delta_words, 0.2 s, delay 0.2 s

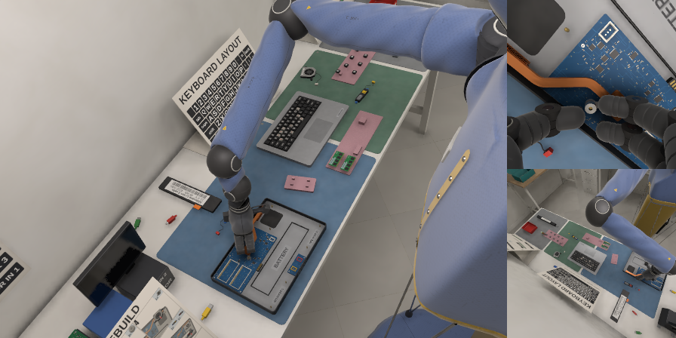R -205 1214 725, -9 100 -2, 14 -1 -99, 12, tips 0 -18 159, 15 16 160, -15 16 160. Base. Camera 1239, -11 77 63, 99 14 0

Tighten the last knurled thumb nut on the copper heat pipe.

R right 3 up 1 near 4 tipaway 3 ccw 45 tipright 1t500500500i500500500m500500500 B500500500
